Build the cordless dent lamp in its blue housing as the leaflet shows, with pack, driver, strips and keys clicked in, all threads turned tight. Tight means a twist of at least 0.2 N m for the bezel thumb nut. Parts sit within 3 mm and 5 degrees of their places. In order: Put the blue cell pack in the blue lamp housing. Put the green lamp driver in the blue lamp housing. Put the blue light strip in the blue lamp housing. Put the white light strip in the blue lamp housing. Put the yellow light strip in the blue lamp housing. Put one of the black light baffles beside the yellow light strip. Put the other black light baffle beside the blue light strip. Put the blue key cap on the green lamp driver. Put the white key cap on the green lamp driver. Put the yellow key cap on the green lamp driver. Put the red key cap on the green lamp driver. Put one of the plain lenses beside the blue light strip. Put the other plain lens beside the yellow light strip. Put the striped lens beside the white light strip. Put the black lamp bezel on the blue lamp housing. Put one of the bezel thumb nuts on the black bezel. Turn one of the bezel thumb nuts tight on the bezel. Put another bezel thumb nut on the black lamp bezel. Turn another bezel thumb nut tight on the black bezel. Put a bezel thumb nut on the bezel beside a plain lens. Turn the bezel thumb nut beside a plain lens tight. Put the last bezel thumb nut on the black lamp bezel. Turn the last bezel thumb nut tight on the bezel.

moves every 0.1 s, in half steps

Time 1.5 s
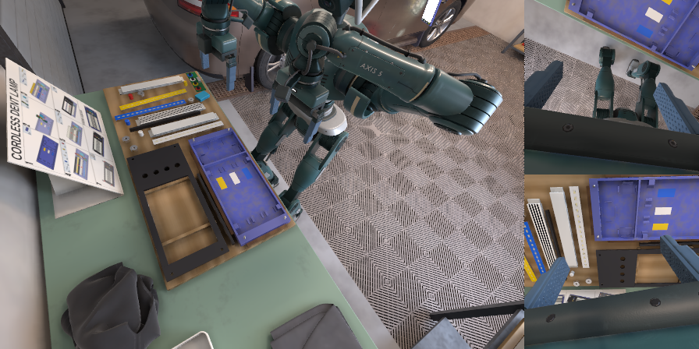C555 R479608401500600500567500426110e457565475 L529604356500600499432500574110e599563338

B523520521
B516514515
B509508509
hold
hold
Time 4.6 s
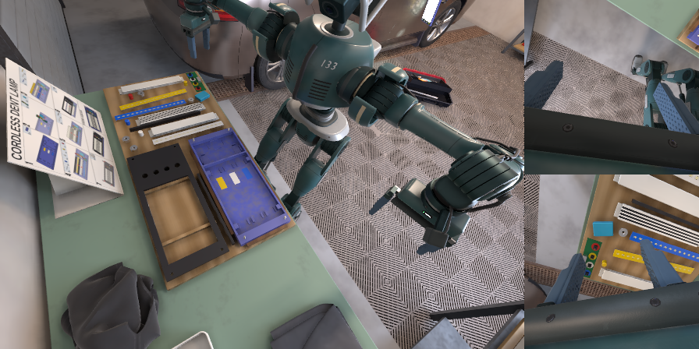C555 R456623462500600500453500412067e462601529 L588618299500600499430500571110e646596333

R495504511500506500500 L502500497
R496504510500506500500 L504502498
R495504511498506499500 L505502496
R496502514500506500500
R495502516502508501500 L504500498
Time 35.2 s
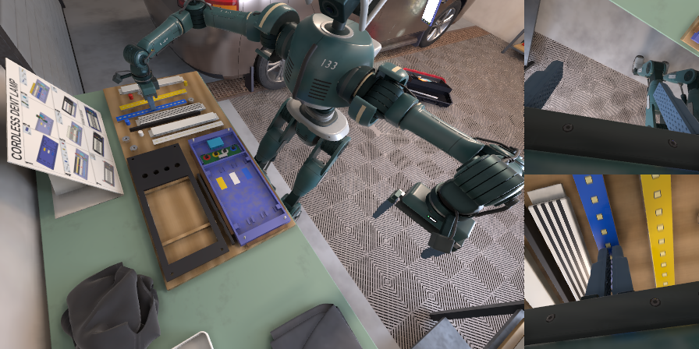C555 R407678444500600500448500585004e448610506 L590619298500600499430500571110e647597334

R500474500500500500516
R500466500
R499470497500498500525
R499488497
R500508496500498500500
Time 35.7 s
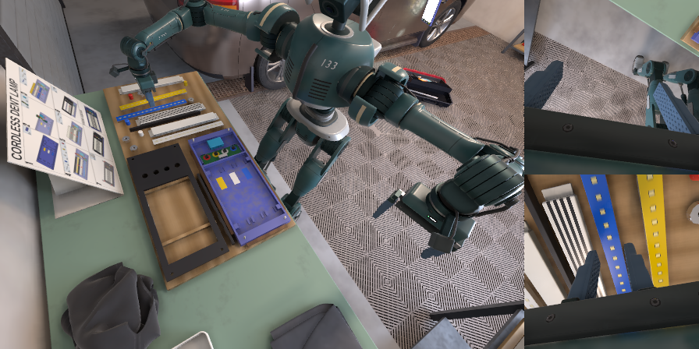C555 R406672444500600500447500585033e448608506 L590619298500600499430500571110e647597334

R501512498
R500506500
hold
R500502500
hold
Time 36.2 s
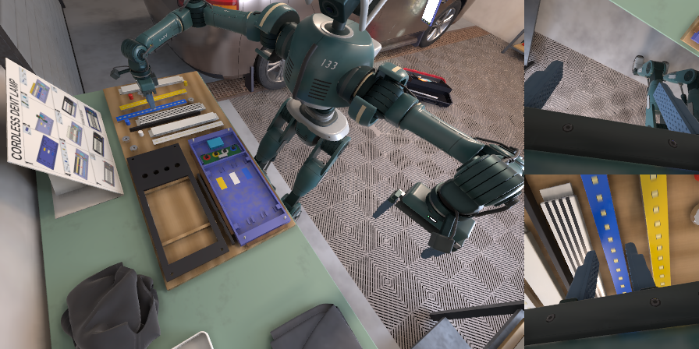C555 R407674444500600500447500585033e448609506 L590619298500600499430500571110e647597334

hold
hold
R499508502
R499516502
R499524502
R499528502
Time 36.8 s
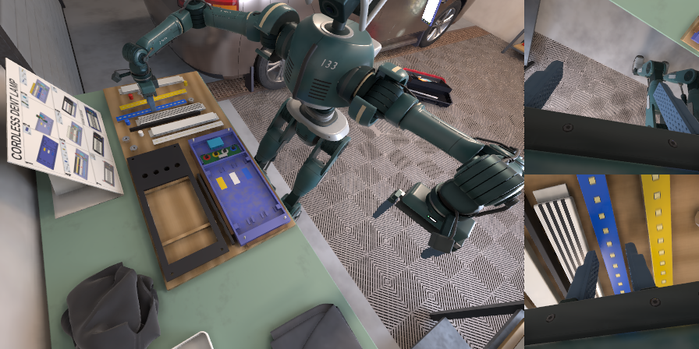C555 R406677444500600500447500585033e448610505 L590619298500600499430500571110e647597334

R500526500
R500520500
R500512500
R500506500
hold
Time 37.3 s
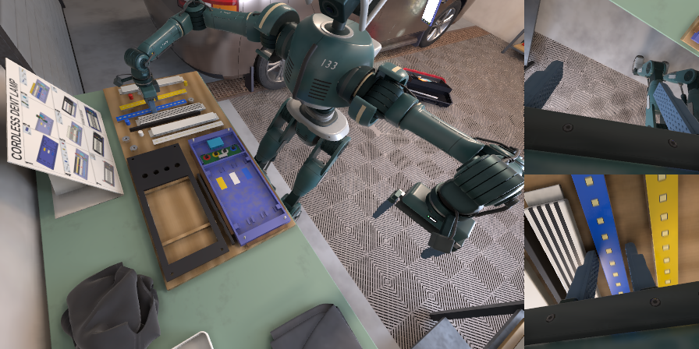C555 R406681444500600500447500585033e447611505 L590619298500600499430500571110e647597334

hold
R500500500500498500467
hold
R500500500500500500500
hold
hold
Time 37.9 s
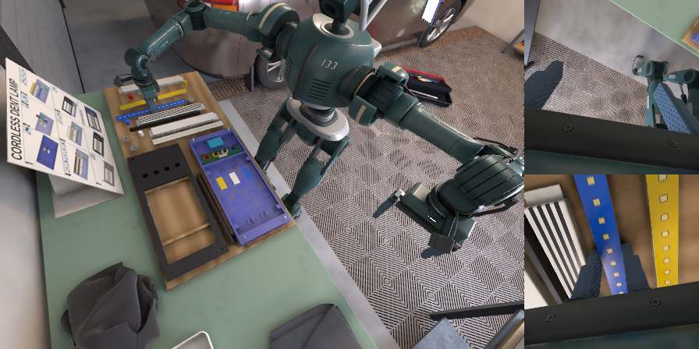C555 R406681444500600500446500584025e447611505 L590619298500600499430500571110e647597334

hold
R500484500
R500466500
R500448500
R503436499e500478504
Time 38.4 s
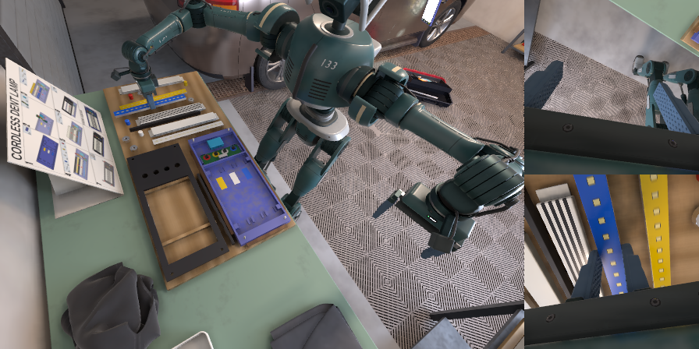C555 R406673444500600500446500584025e448609506 L590619298500600499430500571110e647597334

R511432493500496500500e500474504
R525440482500490500500
R548462464501480498500
R569482446501472498500
R584496436500466500500
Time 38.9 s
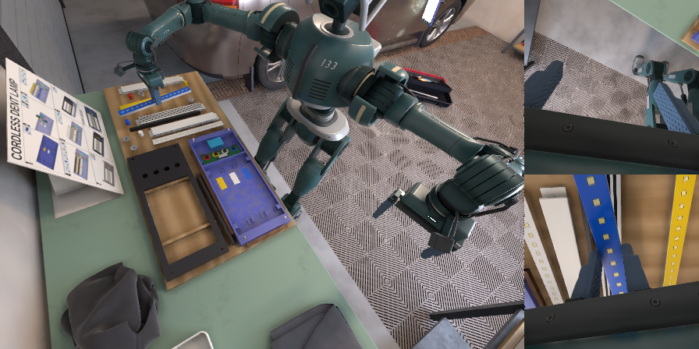C555 R418662435500600500433500574025e447605505 L590619298500600499430500571110e647597334

R588500434500464500500
R589500432500464500500
R588498434499466497500
R589500435499466497500
R588500434500464500500e488500439
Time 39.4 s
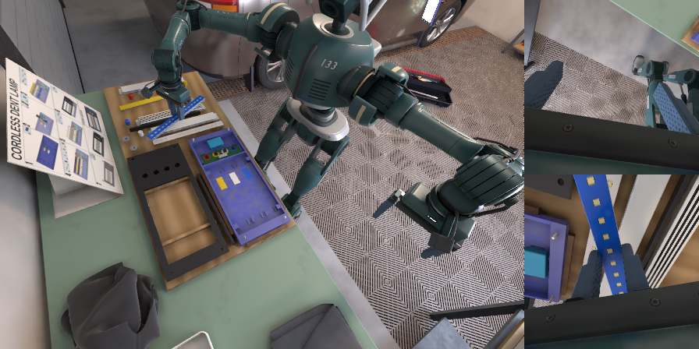C555 R442663417500600500412500548025e444607493 L590619298500600499430500571110e647597334

R589500432500464500500e490498428
R588500434500466500500e493500423
R589500435500466500500e497504421
R588498434498464499500e502500417
R589498432498464499500
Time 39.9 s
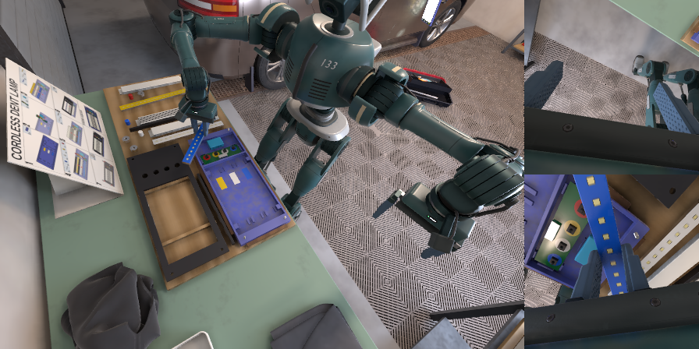C555 R466662398500600500401500517025e442607472 L590619298500600499430500571110e647597334

R589500432500464500500
R588500434500466500500
R588500434498466499500
R589498435498464499500
R588498434500464500500
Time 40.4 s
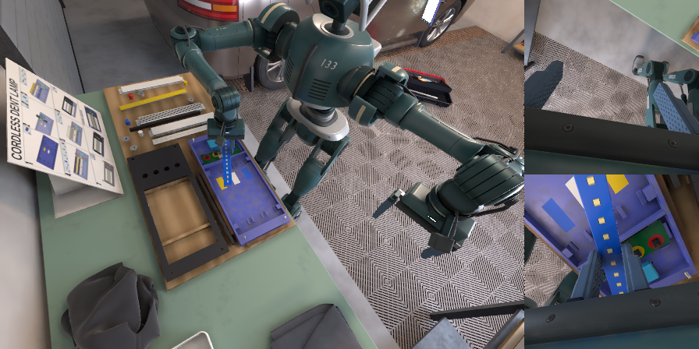C555 R489662380500600500401500483025e448608446 L590619298500600499430501571110e647597334

R588500434500464500500
R588500434498466499500
R586502436498466499500
R579508441498468499500
R558528458500476500500
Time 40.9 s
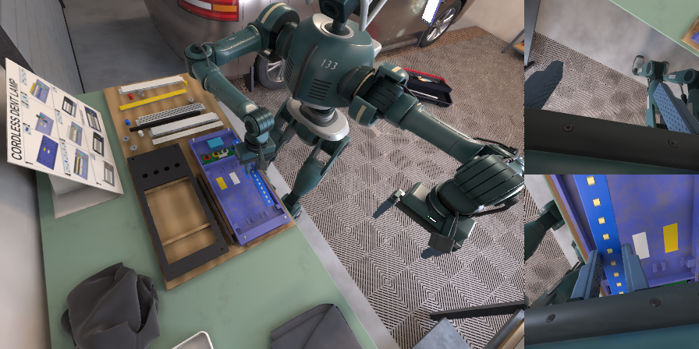C555 R512664363500600500411500454025e463608423 L590619298500600499430500571110e647597334

R534546476500488500500
R513548490498496499500
R502538497498498499500
R498522499
R498510499
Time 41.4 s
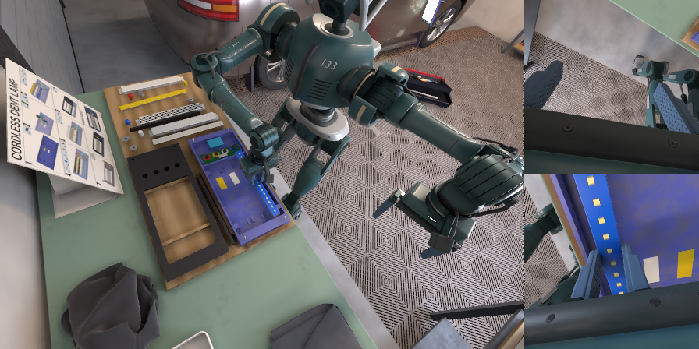C555 R514673361501600500413501450025e468613420 L590619298500600499430500571110e647597334

R500502500
hold
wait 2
R501502498498500496500
R504504498497500493500
R503508499498500492500
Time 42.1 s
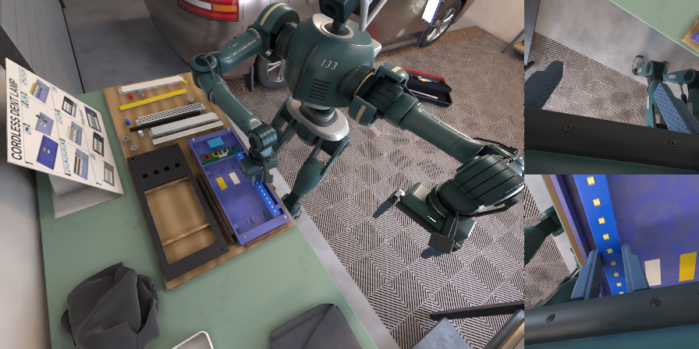C555 R515674361503600499413502450025e467614420 L590619298500600499430500571110e647597334

R500508500500500493500
R498508503501500494500
R500506504504500493500
R500506504506500494500
R499508502509498496500
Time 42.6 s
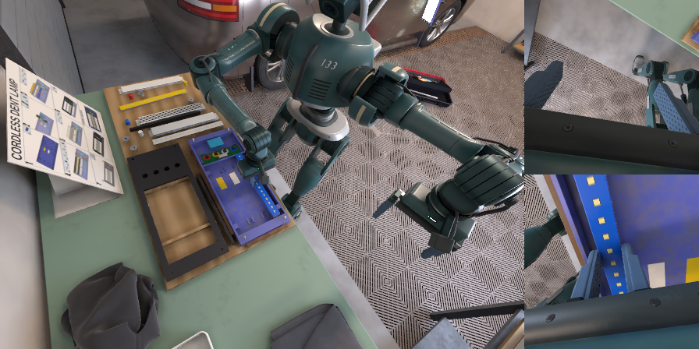C555 R515676361509600501414509451025e466617422 L590619298500600499430500571110e647597334

R501512498510498495500
R501514498506500494500
R501510498503500495500
R497504498501500498500
R497500498
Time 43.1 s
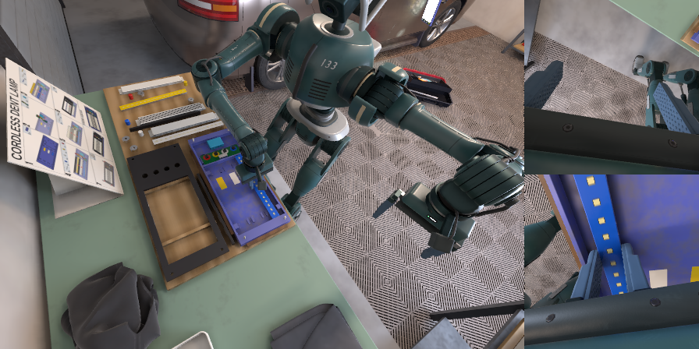C555 R515679361513599506414515450025e468619421 L590619298500600499430500571110e647597334

R495500497499500502500
R497502498494500510500
R498504499490500517500
R502510501491500515500
R502516501496500510500
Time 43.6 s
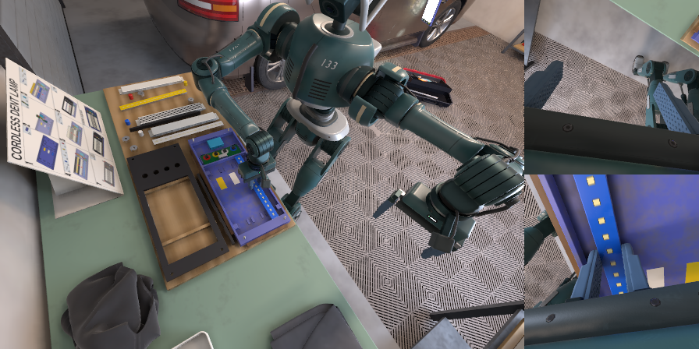C555 R514680361503600500413503450025e468617420 L590619298500600499430500571110e647597334

R502522501
R502526501499500502500
R501528503
R502524501
R502514501
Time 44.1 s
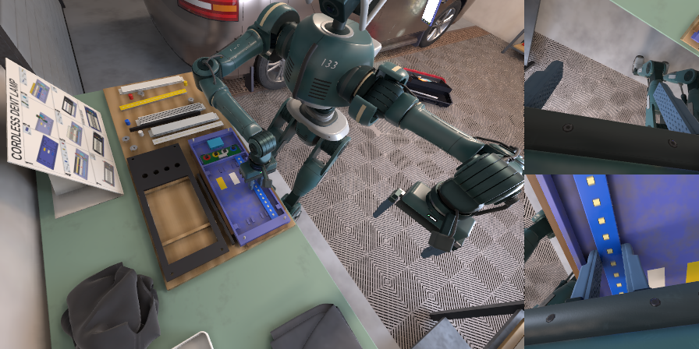C555 R514680361501600499413500450025e468617420 L590619298500600499430500571110e647597334

R502502501
R502496501
R502494501
R502492501
hold
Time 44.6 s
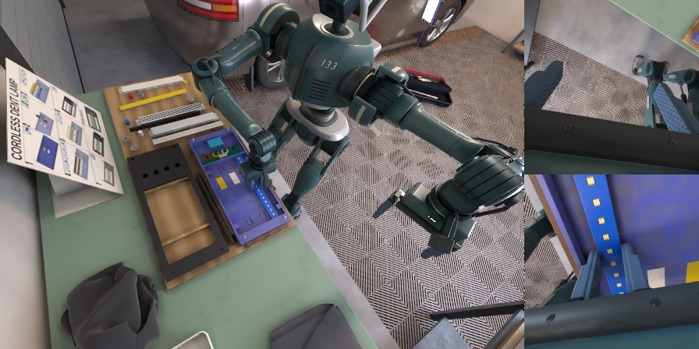C555 R514680361501600499413501450025e468617420 L590619298500600499430500571110e647597334

hold
hold
R500496500499500502511
hold
hold
R500500500502500501500
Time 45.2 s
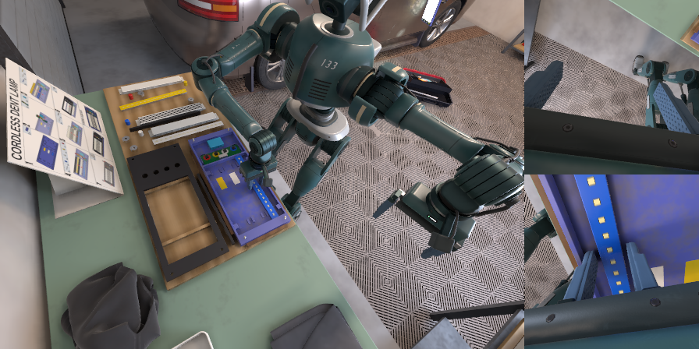C555 R514679361501600499413500450036e468616420 L590619298500600499430500571110e647597334

hold
hold
hold
R500484500
R500464500
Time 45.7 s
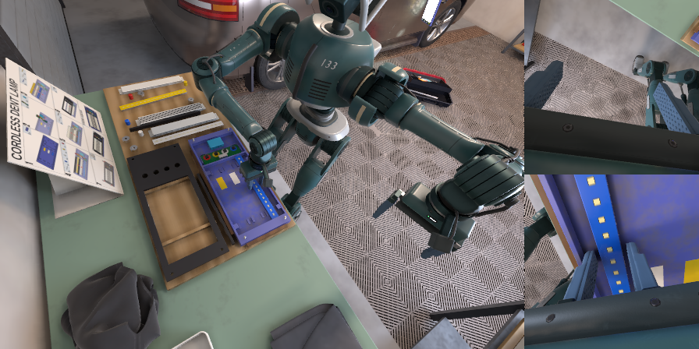C555 R514678361501600500413500450036e468616420 L590619298500600499430500571110e647597334

R499446502500498500500
R493440507500494500500
R475450522500484500500
R453470539500470500500
R433486555501456498500
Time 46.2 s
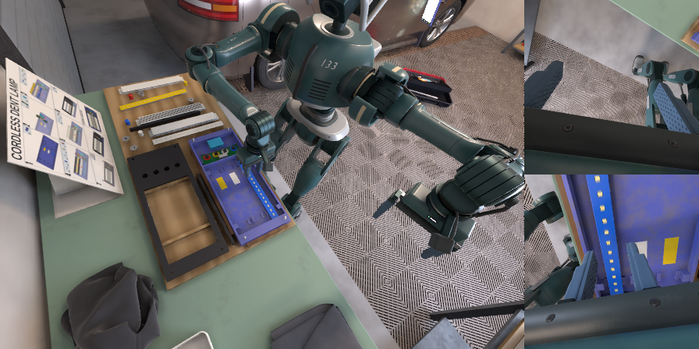C555 R509666365500600499420500440036e462609425 L590619298500600499430500571110e647597334

R420496566501446498500
R414500571500442500500
R414502571502442501500
R414502571502442501500
R414500571502442501500
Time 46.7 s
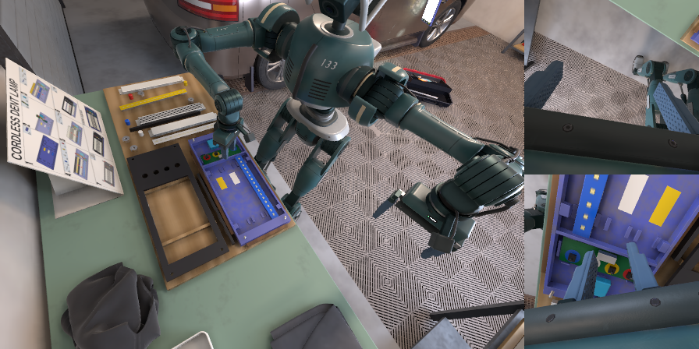C555 R487665384501600499461500408036e447608448 L590619298500600499430500571110e647597334

R413500573500442500500
R414500571500440500500
R414500571502440501500
R415500572502442501500e492486594
R417500571502442501500
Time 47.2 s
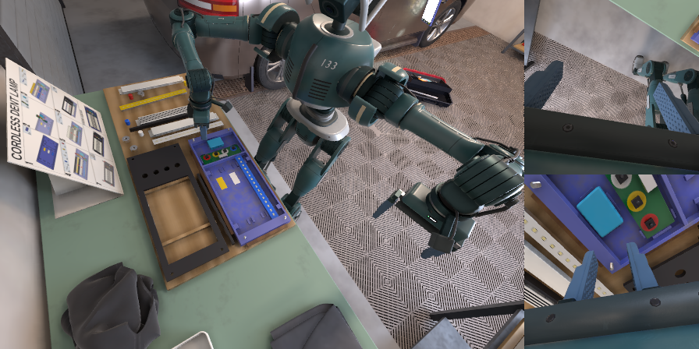C555 R464665404500600499515499401036e442606476 L590619298500600499430500571110e647597334

R419502567500444500500
R433516555500454500500
R453530539502468501500
R473538521502482501500
R491536506
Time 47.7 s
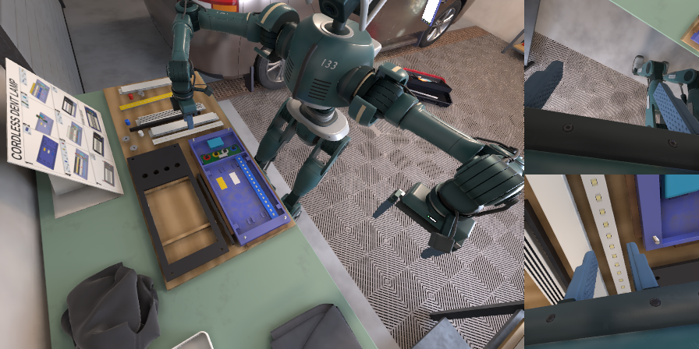C555 R449670417501600500549500413036e443607492 L590619298500600499430500571110e647597334

R497524501
R500510500
R500502500
hold
hold
R500508500
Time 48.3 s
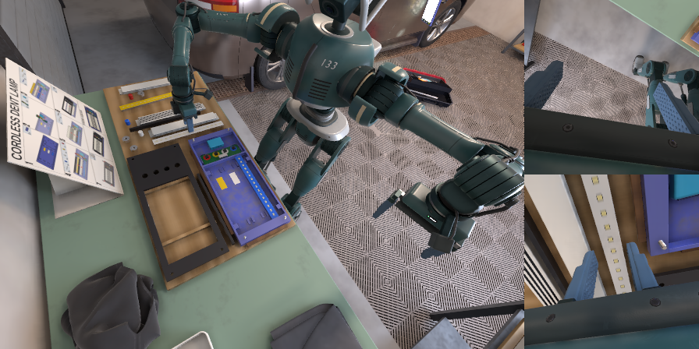C555 R448674417500600500549500413036e443608492 L590619298500600499430500571110e647597334

R500516500
R500524500
R500528500
R500526500
R498520499
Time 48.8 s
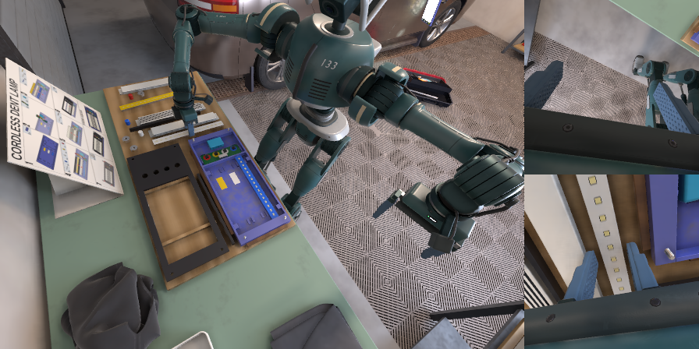C555 R448679417501600500549500413036e443611491 L590619298500600499430500571110e647597334

R501514498
hold
R500502500
R500500500500500500464
hold
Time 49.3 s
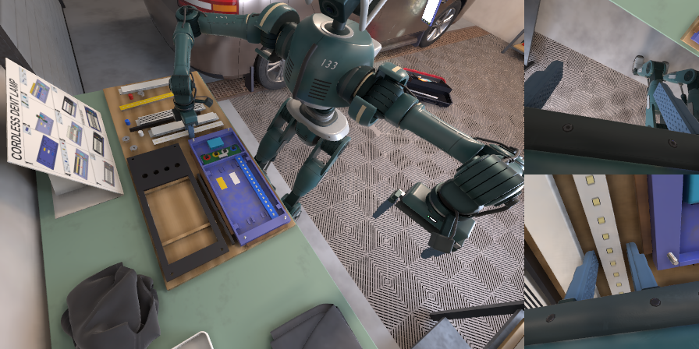C555 R448681417500600500549500413036e443611490 L590619298500600499430500571110e647597334

R500500500
hold
hold
hold
R500484500
R500466500
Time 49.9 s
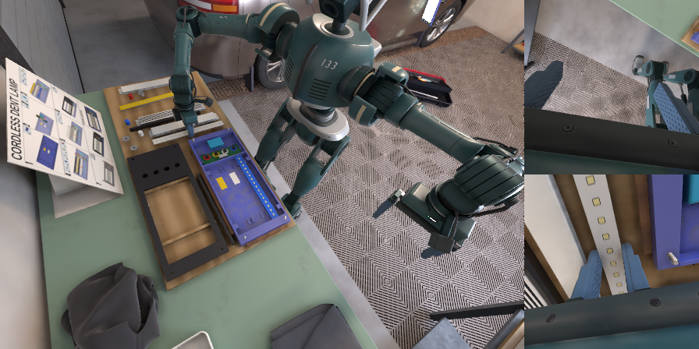C555 R448681417500600500549500413025e443611491 L590619298500600499430500571110e647597334

R500448500
R502438497500502500500
R513438487500510500500
R527448472500520500500e495478471
R544470452502534501500e492482444
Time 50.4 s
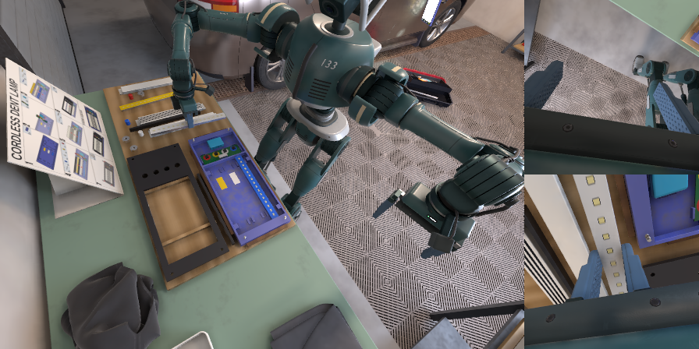C555 R450667415500600500545499411025e443606489 L590619298500600499430500571110e647597334

R558490437502546501500
R565500429500552500500
R567500426498552499500
R567500426498552499500
R567500426500554500500
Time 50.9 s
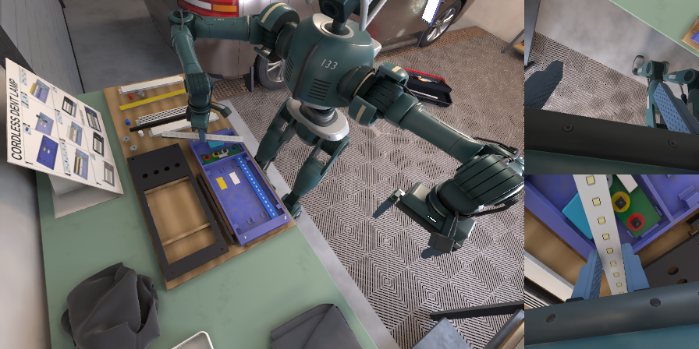C555 R468665395500600500498500400025e443606466 L590619298500600499430500571110e647597334

R566498428499554502500
R566498428497554501500
R566500428498554499500
R566500428500554500500
R567500426500554500500
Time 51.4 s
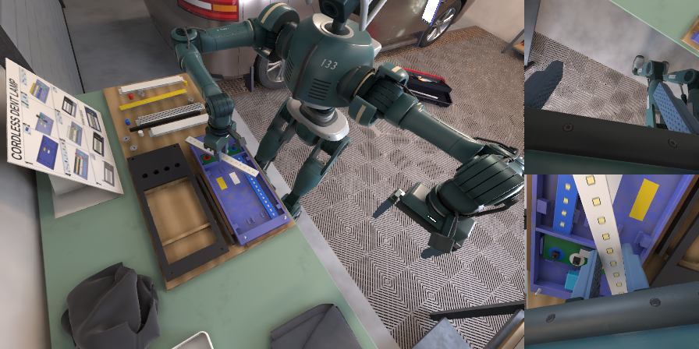C555 R483665377500600500454501411025e450607442 L590619298500600499430501571110e647597334

R567498426497552501500
R565500429497552501500
R561504434500550500500
R549520448500540500500
R534536464498526499500
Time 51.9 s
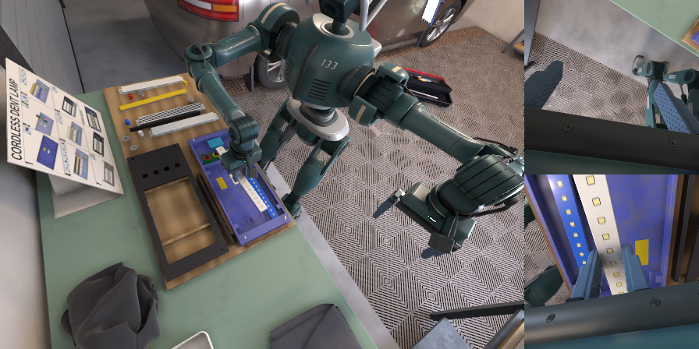C555 R501666357500600501416501445025e465609422 L590619297500600499430500571110e647597334

R516542482498514499500
R504536493
R501522498
R500508500
R499502502
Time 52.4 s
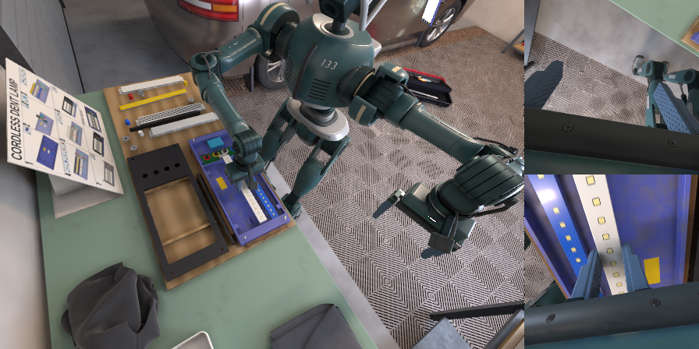C555 R504674354501600500413501450025e467613420 L590619298500600499430500571110e647597334

hold
hold
hold
R501502498497500498500
R501504498496500495500
R503508499498500492500
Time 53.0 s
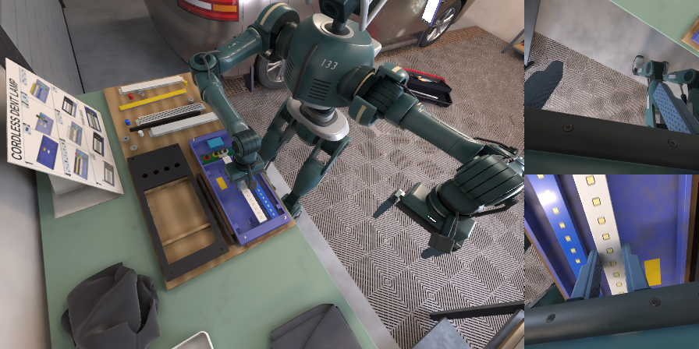C555 R504675355502600498413501450025e466614421 L590619298500600499430500571110e647597334

R503510499501500491500
R499508502501500494500
R498504503503500495500
R500504504508500495500
R501508503510500495500
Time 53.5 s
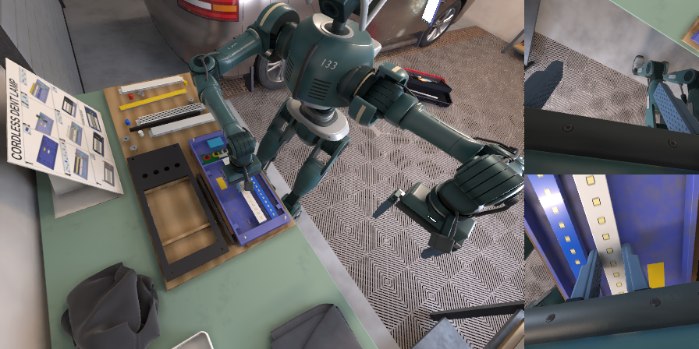C555 R504677355509600501414508450025e466616422 L590619298500600499430500571110e647597334

R500512500509500494500
R501514498506500494500
R501510498
R498506499
R497502498501500498500
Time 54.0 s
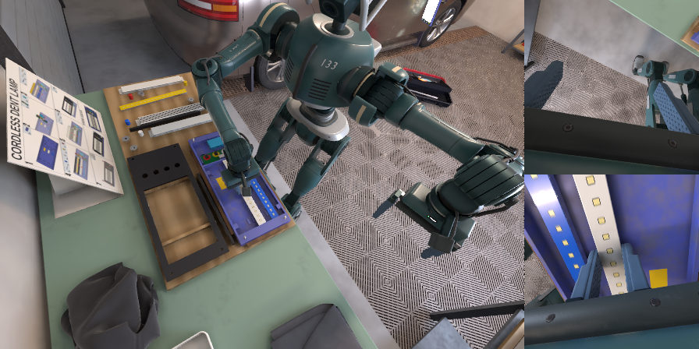C555 R504679355511599506414513451025e468618420 L590619298500600499430500571110e647597334

R495502497501500498500
R498502499495500509500
R500504500490500517500
R500510500491500515500
R502516501496500510500
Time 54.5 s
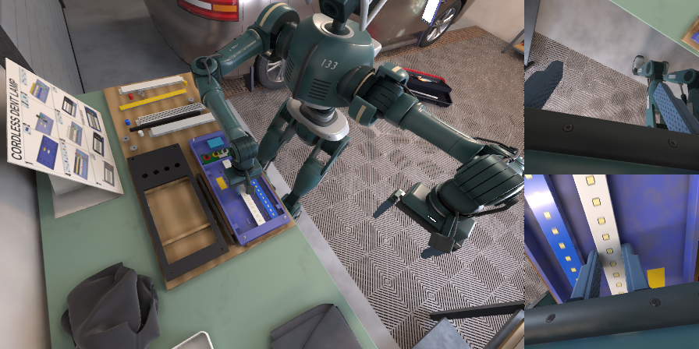C555 R503680354503600500413502450026e468617421 L590619298500600499430500571110e647597334

R502520501
R502528501
R502528501499500502500
R500526500
R500514500
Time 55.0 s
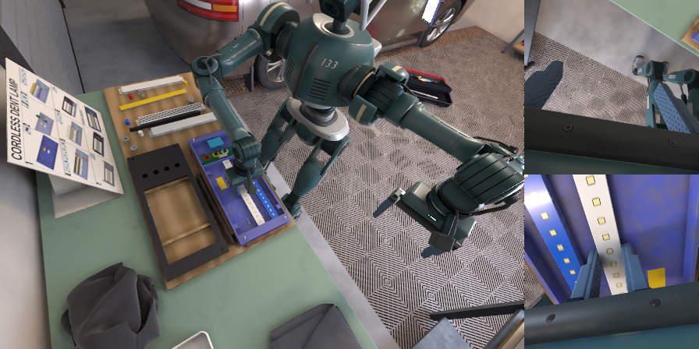C555 R503681354500600499413499450025e468617420 L590619298500600499430500571110e647597334

R502502501
R502496501
R502494501
hold
R500492500
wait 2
